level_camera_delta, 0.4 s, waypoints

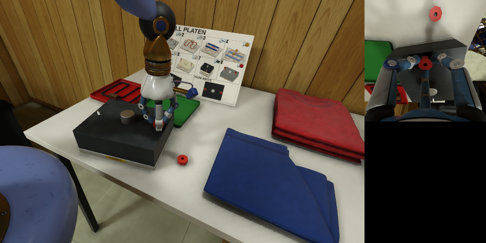R -45 317 417, 0 100 0, -80 0 -60, 25, tips 0 -20 145, 18 10 146, -17 10 146. Camera 416, 4 60 80, 100 -7 0

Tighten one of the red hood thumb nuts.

R499500500500499500507t500496500i503502501m496502500
